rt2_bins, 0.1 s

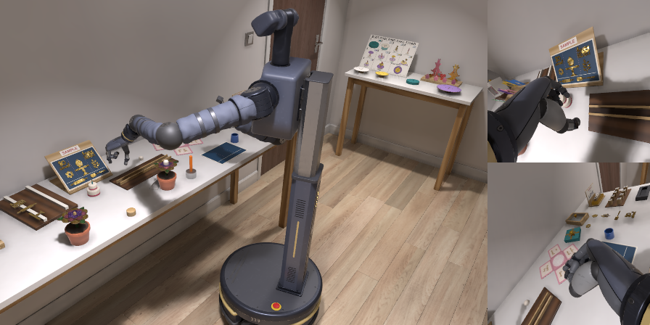R 423 -90 192, 87 10 -49, 4 -99 -13, 0, tips 21 44 81, 17 48 125, 7 44 75, -10 40 66, -22 39 59. L 654 281 128, 3 1 -100, -97 -26 -3, 33, tips 15 -14 124, 15 -80 126, 6 -43 74, -10 -41 65, -22 -39 60. Base. Camera -336 1563 1005, 27 -83 -49, -94 -34 4

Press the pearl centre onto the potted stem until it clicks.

0 128 128 128 128 128 128 255 128 128 128 128 128 128 128 128 128 128 128 128 128 128 128 132 106 124 128 129 121 166 128 128 128 128 128 128 128 128 128 128 128 128 128 128 128 128 128 128
